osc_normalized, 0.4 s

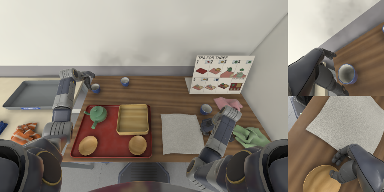R 318 -430 24, -7 -56 -82, 10 82 -57, 20, tips 15 29 125, 24 65 125, 6 64 125, -10 40 67, -21 39 60. L 662 393 126, 8 1 -100, -99 -9 -8, 96, tips 15 12 123, 24 -105 125, 6 -106 125, -10 -40 66, -21 -39 60. Base. Head 0 54. Camera 106 0 731, 58 0 -82, 0 -100 0

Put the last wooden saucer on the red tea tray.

[0.000, -0.003, -0.009, 0.000, 0.000, 0.000, 0.57, 0.000, 0.000, 0.000, 0.000, 0.000, 0.000, 0.006, -0.003, 0.005, 0.000, 0.000, 0.000, 0.000, 0.000, 0.000, 0.000, 0.000, 0.000, 0.000, 0.000, 0.000, -1.00, 0.000, 0.000, 0.000, 0.000, 0.000, 0.000, 0.000, 0.000, 0.000, 0.000, 0.000, 0.000, 0.000, 0.000, 0.000, 0.000, 0.000, 0.000, 0.000, 0.000]
